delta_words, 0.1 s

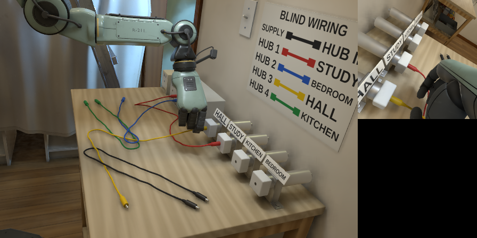R 81 407 806, 2 97 26, 25 25 -94, 10, tips 22 36 128, 23 77 130, 8 52 86, -14 50 75. Base. Camera 1315, 5 44 90, 99 -11 0

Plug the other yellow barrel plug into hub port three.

R left 32 up 6 near 32 cw 8 tipright 1 close 1t500500500i500500499m500500503r500499503
